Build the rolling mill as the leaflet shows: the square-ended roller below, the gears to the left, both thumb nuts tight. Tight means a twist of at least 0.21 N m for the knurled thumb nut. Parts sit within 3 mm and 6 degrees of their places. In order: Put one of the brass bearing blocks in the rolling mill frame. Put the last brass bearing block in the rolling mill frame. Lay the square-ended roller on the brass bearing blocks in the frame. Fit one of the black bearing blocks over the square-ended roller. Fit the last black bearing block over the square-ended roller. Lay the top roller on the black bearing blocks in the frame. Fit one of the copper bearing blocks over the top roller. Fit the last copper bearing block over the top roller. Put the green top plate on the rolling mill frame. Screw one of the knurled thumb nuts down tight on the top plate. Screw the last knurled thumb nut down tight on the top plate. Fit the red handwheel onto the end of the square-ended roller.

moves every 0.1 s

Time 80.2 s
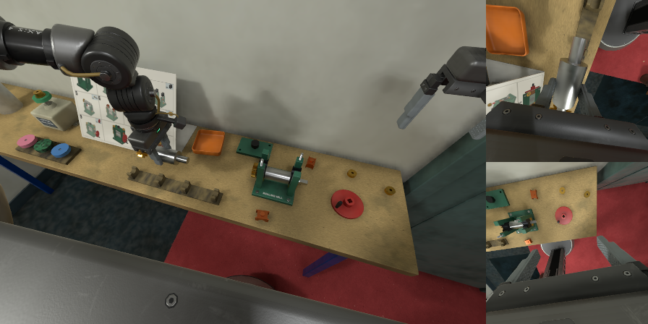C554 R588565317500600500598500479110e625489267 L445620343499600500472500404042e390528330 E512554

L566479495e562477523
L566480496e565473517
L566480497e564476512
L565481496e562483508
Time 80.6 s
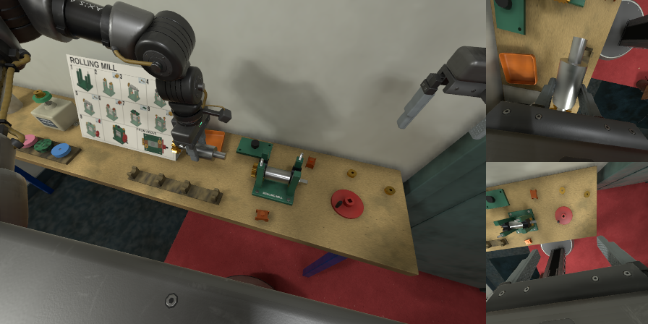C554 R588565317500600500598500479110e625489267 L472613342499600500472500404042e417519338 E512554

L567479496e562485504
L566480495e562488500
L565480495e561489496
L561482496e557491493
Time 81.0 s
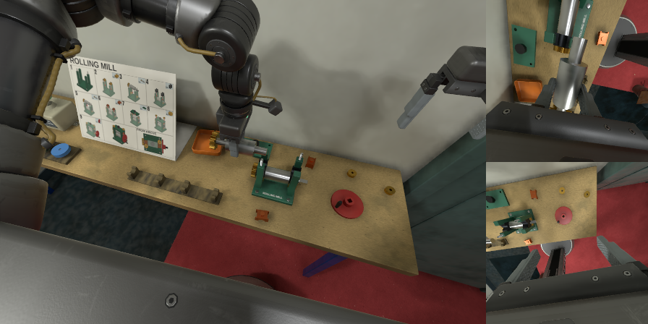C554 R587565317500600500598500479110e625489267 L500606340499600500471500404042e443515339 E512554

L557483497e553493490
L548489497e544497490
L539496497e537501491
L526506498e527507495
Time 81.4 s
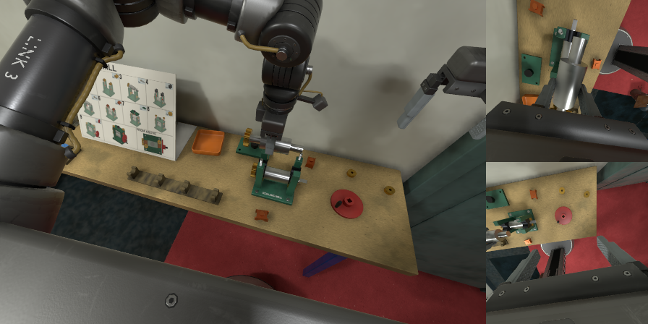C554 R587565317500600500598500479110e625489267 L521603339499600500471500404042e462514335 E512554

L516515499e518512499
L507520500e510514502
L502521500e506514503
L499518500e503513503
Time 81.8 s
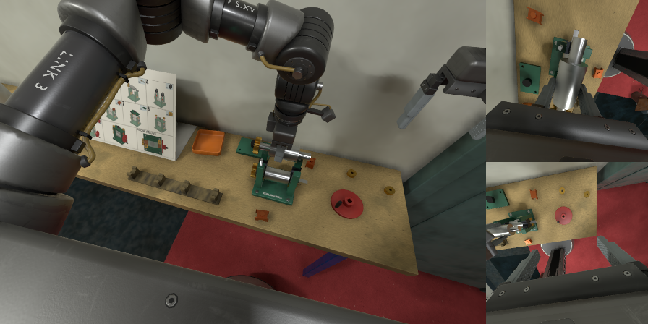C554 R587565317500600500598500479110e625489267 L526612339500600500471500404042e468520336 E512554

L499512499e502509502
L499504498e501504501
hold
L499496499
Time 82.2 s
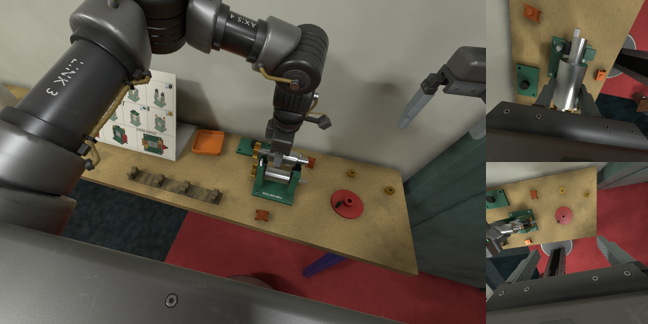C554 R587565317500600500598500479110e625489267 L526616339500600500471500404042e469523337 E512554

hold
hold
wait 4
L500495498
hold
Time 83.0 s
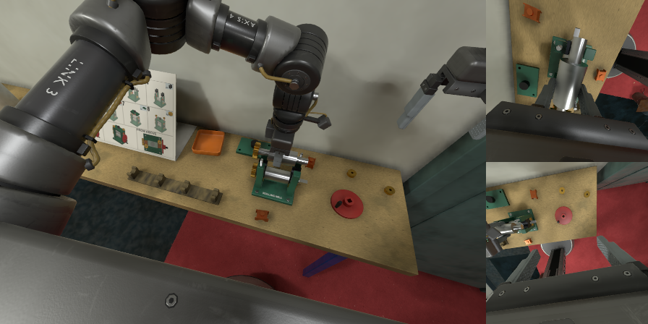C554 R587565317500600500598500479110e625489267 L526616339500600500471500404042e469523337 E512554

hold
hold
L499505499501500502500
L498514499501500505500
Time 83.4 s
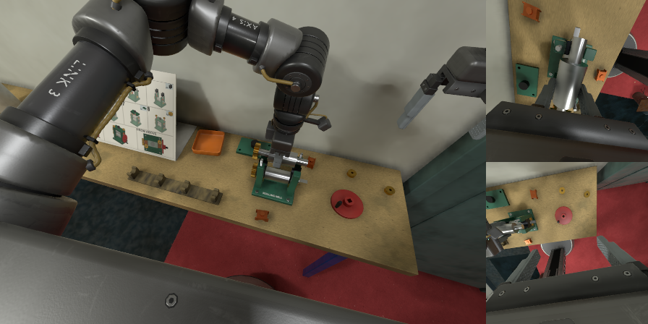C554 R588565317500600500598500479110e625489267 L526618339498600501471500404042e470524337 E512554

L498517499501500506500
L499513500502500505500
L500508499
L499504499
